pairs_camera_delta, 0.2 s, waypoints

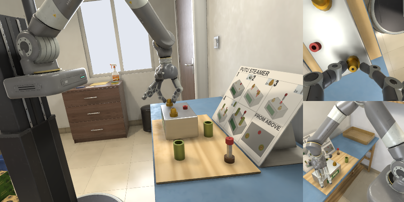R 87 -12 903, 11 96 26, -90 -2 44, 26, tips 0 -26 176, 30 125 157, 0 24 178, -30 122 160. Base. Camera 1179, -11 -96 -26

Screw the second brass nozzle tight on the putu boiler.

position x=+1 y=-1 z=+1 rotation rx=-1.0 ry=-9.1 rz=-2.5 grip=-5 thumb thumb_x=+0 thumb_y=+1 thumb_z=+0 index index_x=+0 index_y=+0 index_z=+0 middle middle_x=+0 middle_y=-4 middle_z=+0 ring ring_x=+0 ring_y=+4 ring_z=-4 | base forward=+0 left=+0 turn_left=+0.0
